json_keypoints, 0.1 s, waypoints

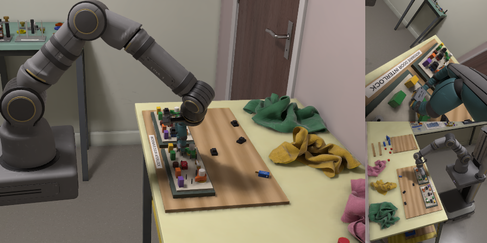R 462 -5 55, 0 0 -100, 2 100 0, 14, tips 13 20 104, 13 56 105, 5 37 54. Base. Camera 169 -1134 676, 23 88 -43, 97 -23 4
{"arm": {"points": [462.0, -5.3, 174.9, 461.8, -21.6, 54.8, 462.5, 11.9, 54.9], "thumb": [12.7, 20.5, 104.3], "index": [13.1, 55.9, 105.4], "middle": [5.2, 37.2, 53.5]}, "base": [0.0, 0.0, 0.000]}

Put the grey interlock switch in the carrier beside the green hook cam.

{"arm": {"points": [461.4, -5.1, 172.2, 461.3, -14.7, 52.2, 461.8, 5.3, 52.3], "thumb": [13.0, 31.0, 102.2], "index": [14.4, 45.1, 102.5], "middle": [5.2, 37.3, 53.4]}, "base": [0.2, -0.2, 0.000]}
